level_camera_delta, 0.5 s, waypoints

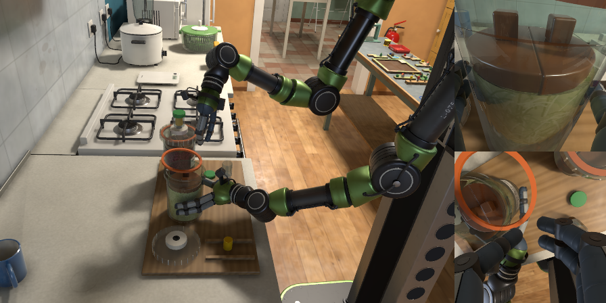R -40 551 962, -12 99 -6, 26 9 96, 16, tips 0 -17 145, 12 16 147, -12 16 147. L -84 691 876, -99 16 6, 6 0 100, 126, tips 0 72 145, 12 -71 147, -12 -71 146. Base. Camera 774, 3 53 85, 100 -6 0

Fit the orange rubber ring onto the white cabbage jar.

R500500500499501500501t500500500i500501500m500500500 L500500500500500500491t500495500i500505500m500505500 B500500500
